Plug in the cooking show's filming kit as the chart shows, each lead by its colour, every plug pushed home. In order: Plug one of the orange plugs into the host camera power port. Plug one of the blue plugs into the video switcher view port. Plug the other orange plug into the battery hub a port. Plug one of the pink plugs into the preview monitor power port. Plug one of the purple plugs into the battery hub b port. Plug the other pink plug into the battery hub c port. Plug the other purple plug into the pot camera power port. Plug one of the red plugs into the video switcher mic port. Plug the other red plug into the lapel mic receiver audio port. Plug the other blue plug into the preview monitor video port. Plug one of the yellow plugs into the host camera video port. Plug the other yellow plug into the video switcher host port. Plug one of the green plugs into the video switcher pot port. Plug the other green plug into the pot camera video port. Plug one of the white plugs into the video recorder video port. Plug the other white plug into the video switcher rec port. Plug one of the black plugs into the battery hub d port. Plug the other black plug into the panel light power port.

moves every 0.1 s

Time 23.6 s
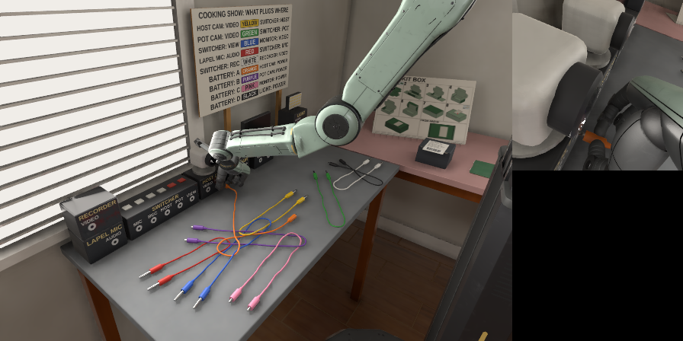C529 R479653492469594511561511579000t523543628i525569631m508555576r486552567e553565423

R497500503
Rt502512494i502488492
R498499501t502514493i503486491
Rt502516492i503484490
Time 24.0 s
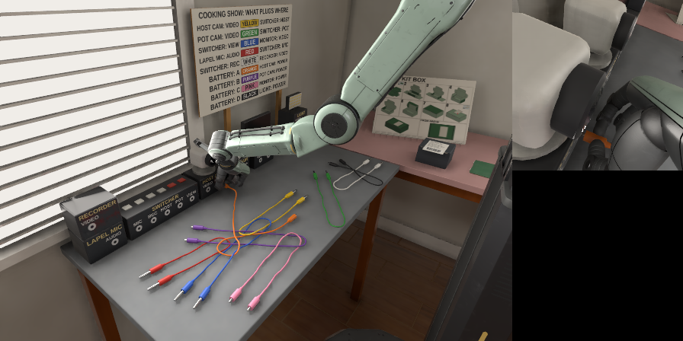C529 R479653492469594511561510579000t524543628i530570631m508555576r486552567e553564424

Rt502518490i501481487
Rt503519489i499478485
Rt505520488
Rt505518490i503480487
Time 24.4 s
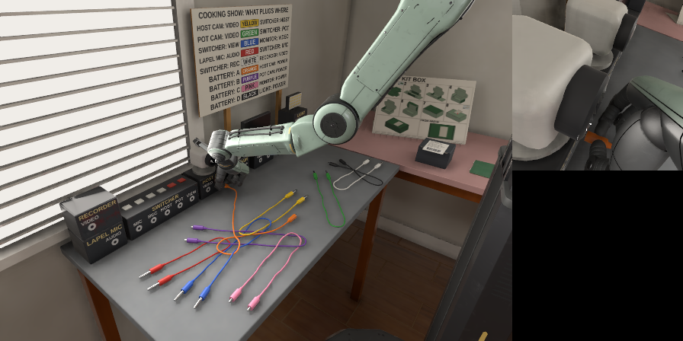C529 R478653492469594511561511579000t522544628i525569631m508555576r486552567e552564424

R500500500t504514493i503484490m500500499r500501499
Rt504510495i503488493m500500498r500501498
Rt503508496i502490494m500500499r500501499
R499500501
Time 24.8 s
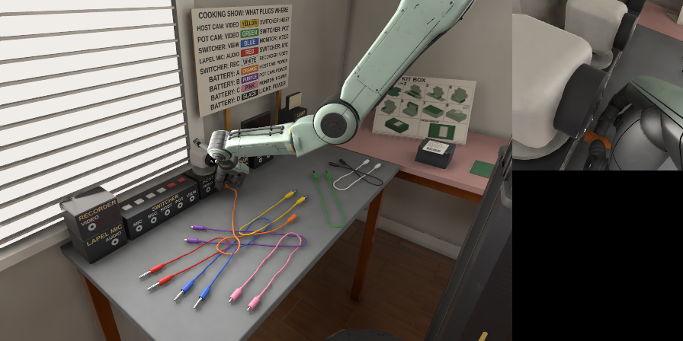C529 R478653492469594511560511579000t523543628i525569631m508555574r486553566e552564424

R497499503t502510495i501488492m500500501r500500501
R495498504t503510495i502489493
R493498505t503512494i503487492r500499501
R492498506t504515493i503485491
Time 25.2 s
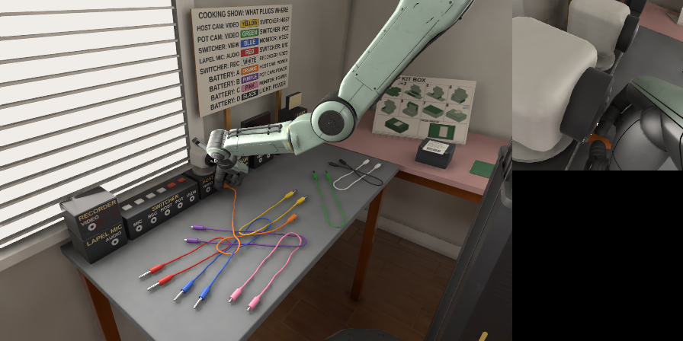C529 R477653493469594511561510579000t522543628i525569631m508555575r486552567e551563425

R491498507t505517491i504483489
R492498506t505519490i504481487
Rt506521488i505479486
R495497504t505521488
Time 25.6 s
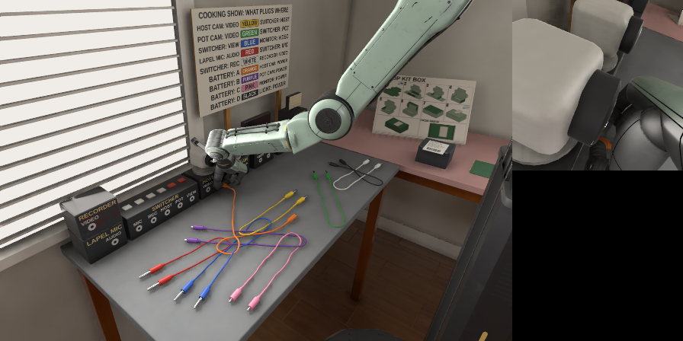C529 R477653494469594511561510579000t522543628i524569631m508555575r486552567e549562426

R497498502
hold
R498498502
hold
hold
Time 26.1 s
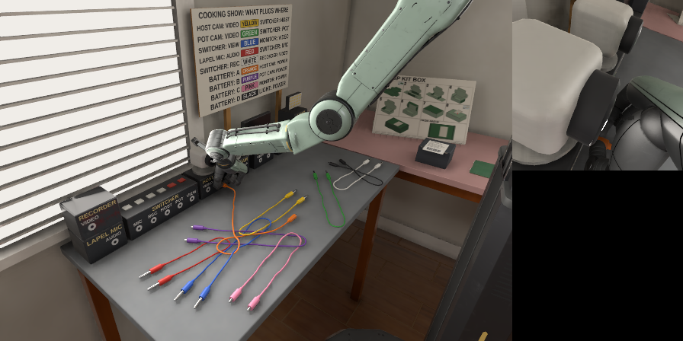C529 R477653493469594511560510579000t522543628i524569631m508555575r486552567e550563425

R498499501t503515492i503485490
R499500501t501505498i501495498
R499499501t499499500i499500500
Rt499499500i496501500
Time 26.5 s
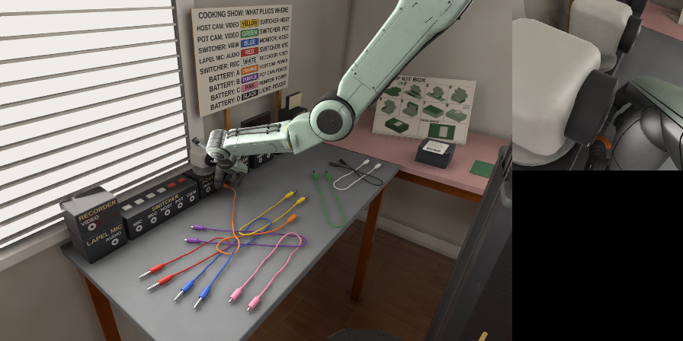C529 R477653494468594512561511579000t522543628i526569631m508555575r486552567e550563425

Rt500498500
R500499500i499501500
R501494499t500496500i499504499
R503489498500499500500t501494500i499508499m500499505r500498504
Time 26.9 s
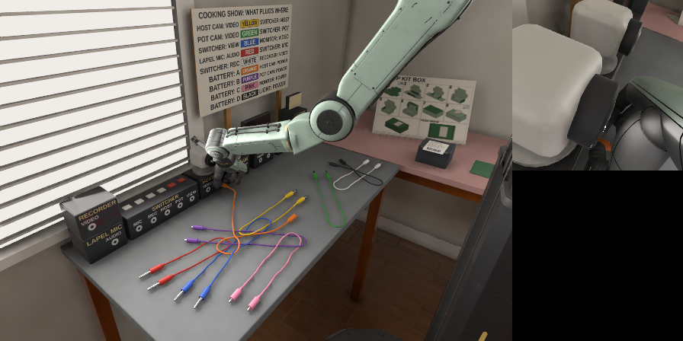C529 R477651494469594512561511579003t521540628i524571631m508555575r486552567e551563425

R506483496500497500500i499506499m500498509r501497507
R509479492501494500500m500498510r501498509
R510482481502488500500m500499508r500499507
R509488471502483501500m500500505r500500505
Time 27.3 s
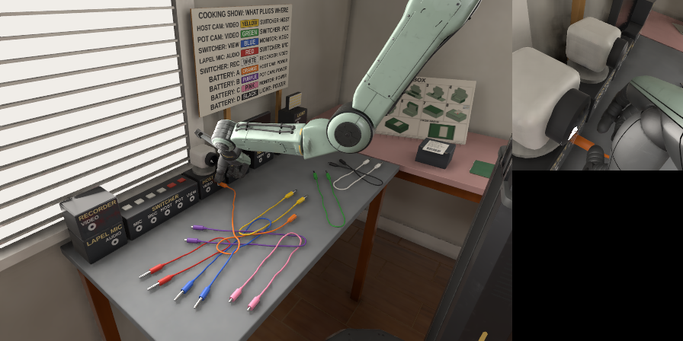C529 R480643489468594509552509585010t522535628i523577630m508552586r487549576e562569419

R507494466502482501500
R503498464501481501500m500500502r500500502
R501501464500481501500
R500501464501481501500
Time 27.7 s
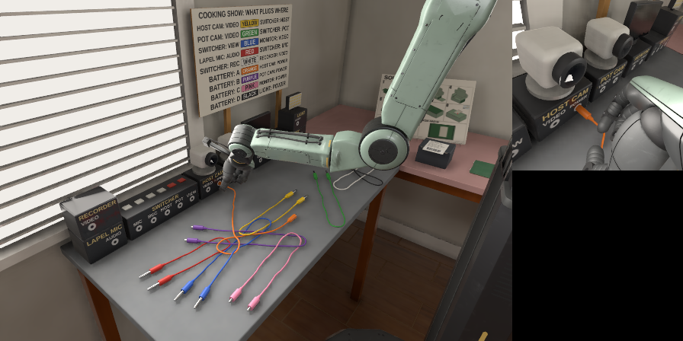C529 R482642473465594501526508596010t522535628i523577630m508552589r486549579e577574410

R500501465501481502500
R501501465500481502500
R501500465500481502500
R500500465500481502500
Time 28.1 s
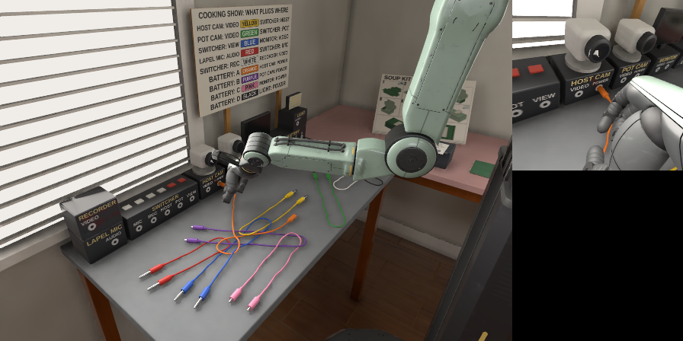C529 R482642457464593493497507600010t522535628i523577630m508552589r486549580e589576405

R500501465499481502500
R500501465499481502500
R500500465500481502500
R500500465499481502500
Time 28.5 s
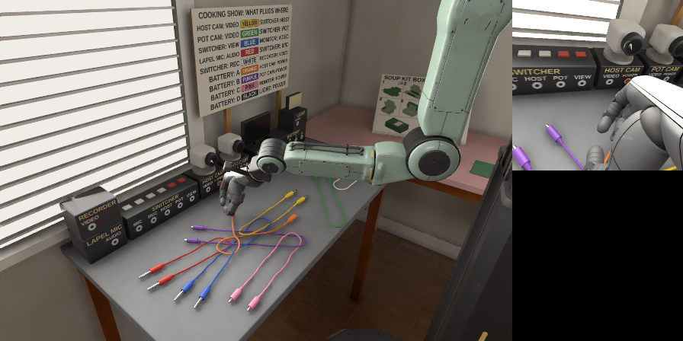C529 R482642441466592483468506594010t522535628i523577630m508552589r486549580e598576402

R500501464499481502500
R500501464499481502500
R500501464499481502500
R499501464499481502500
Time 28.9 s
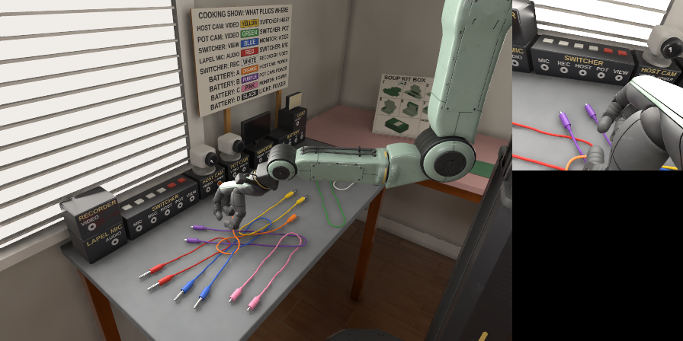C529 R483642424470592473442505581010t522535628i523577630m508552589r486549580e604575401

R499502463498481501500
R499503463498481502500
R499503463498481503500
R499504464498482503500
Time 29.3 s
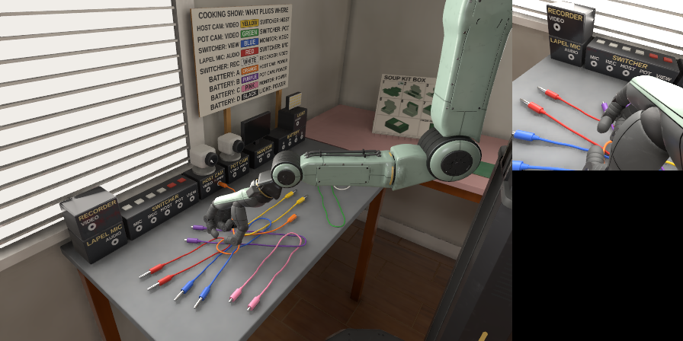C529 R483643407477590464421504561010t522535628i523577630m508552589r486549580e606575402

R499506467498484503500
R499508472498486503500
R497508480499489503500
R497507488499493502500
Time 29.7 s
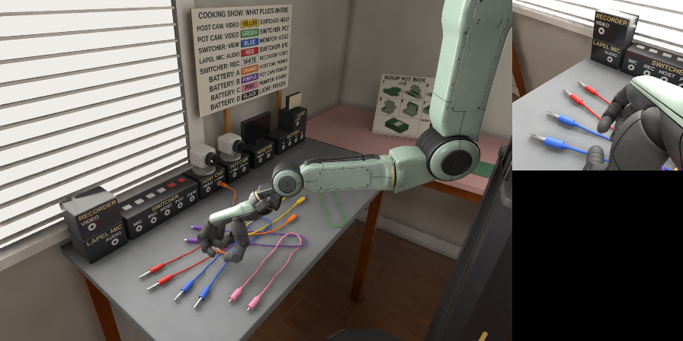C529 R483646395481589459409501542010t522535628i523577630m508552589r486549580e606575402

R498504494
R500501499499499501500
R500500500
hold
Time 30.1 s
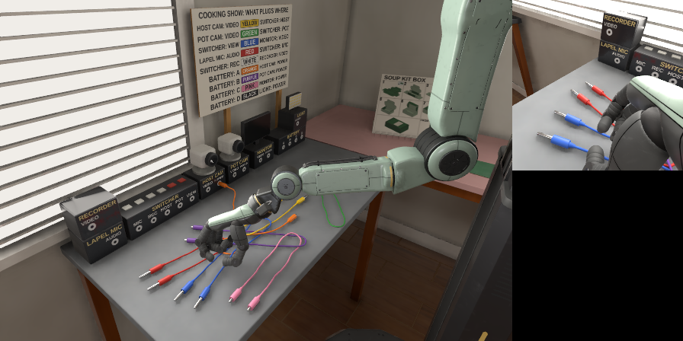C529 R482647393481589457408500539010t522535628i523577630m508552589r486549580e605575402

R499500499
R497503494
R493507488
R490511482499499500500
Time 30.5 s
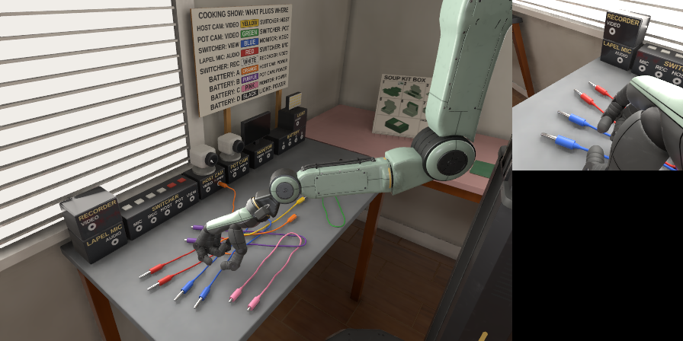C529 R481648390482588457408500540010t522535628i523577630m508552589r486549580e603576403

R488514478
R490516481
R494516487
R497514492
